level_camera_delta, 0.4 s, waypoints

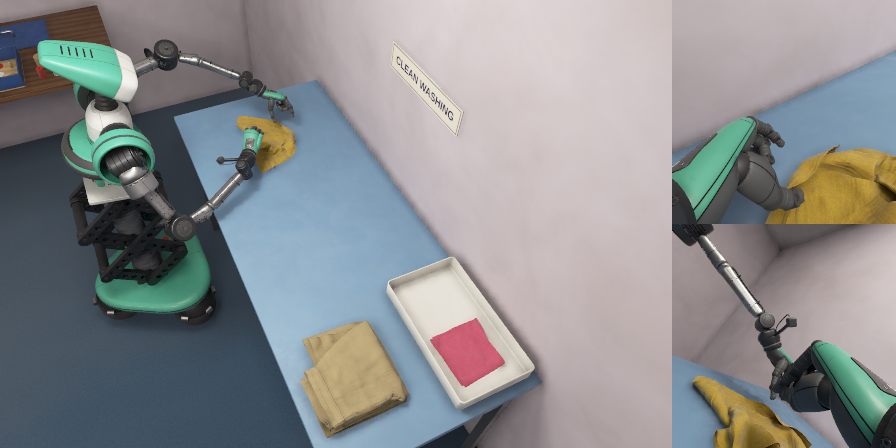R -312 1409 1629, 8 52 85, 10 -85 51, 0, tips 8 46 123, 20 45 124, 6 43 74, -10 41 65, -22 39 59. L -199 1442 1785, 27 90 -35, -95 18 -26, 43, tips 14 -7 125, 15 -86 126, 6 -43 74, -10 -40 66, -22 -39 59. Base. Camera 2320, 2 77 63, 100 -2 0

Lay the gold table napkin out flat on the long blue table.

R502497490497504501500t503495501i500507502m500500499r500500500l500500499 L497497501498500505499t500500500i500500500m500500500r500500500l500500500 B500500500
